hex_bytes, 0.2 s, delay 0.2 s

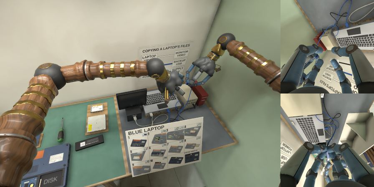R 315 560 605, -45 88 -17, -47 -39 -79, 6, tips 0 -12 175, 9 0 174, 3 14 177, -13 -3 176. L 208 543 541, 53 78 35, -63 63 -45, 44, tips 0 32 179, 32 0 179, 0 -32 179, -32 0 179. Base. Camera 863, 0 73 68, 100 0 0

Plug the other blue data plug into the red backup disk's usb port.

82C7D588A7997C3710FFF8008008008008008008008008008008008007FE7D794283580082BC6B800800800800800800800800800800800800800800800
